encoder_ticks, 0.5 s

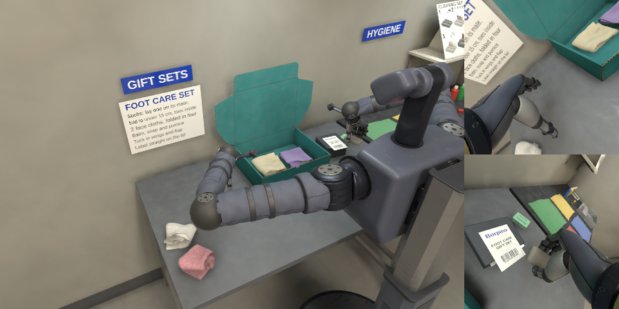R joints 100 48 -117 106 -118 93 -49, 530 -325 946, 0 0 -100, 33 -94 0, 37, tips 15 21 124, 21 73 125, 4 73 126, -13 73 121, -28 70 109. L joints 76 78 -86 115 62 -51 37, 512 342 963, 0 1 -100, -99 16 0, 96, tips 15 13 123, 21 -106 124, 4 -106 125, -13 -107 121, -27 -101 104. Torso joints 719. Base. Camera -423 731 1809, 74 -33 -58, -43 -90 -3
3181,2597,719,3249,705,3108,1487,37,15,21,124,21,73,125,4,73,126,-13,73,121,-28,70,109,2917,2936,1068,3360,2749,1466,2468,96,15,13,123,21,-106,124,4,-106,125,-13,-107,121,-27,-101,104,719,0,0,2048

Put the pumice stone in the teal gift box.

3145,2466,765,3185,767,3168,1585,22,15,40,119,21,63,123,4,67,124,-13,71,121,-28,70,109,2915,2936,1067,3359,2747,1469,2469,96,15,12,123,21,-106,124,4,-107,125,-13,-106,121,-28,-105,102,721,0,0,2048
